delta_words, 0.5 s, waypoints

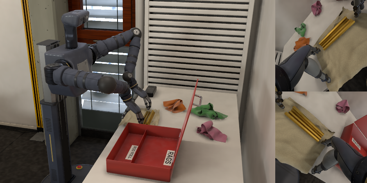R -32 908 1762, -25 97 0, 95 24 -17, 96, tips 15 -12 123, 21 102 125, 4 106 125, -13 107 121, -28 104 102. L 22 918 1991, -3 100 6, -93 -5 38, 96, tips 15 12 123, 21 -106 124, 4 -107 125, -13 -107 122, -28 -104 102. Base. Camera 1747, 0 38 93, 100 0 0

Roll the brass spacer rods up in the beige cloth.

R left 4 down 10 away 4 tipaway 0t500500501i500504498m500500500r500500500l500500500 L left 6 down 12 near 2 tipaway 0t500500500i501501500m499500500r500499499l501500500 B500500500
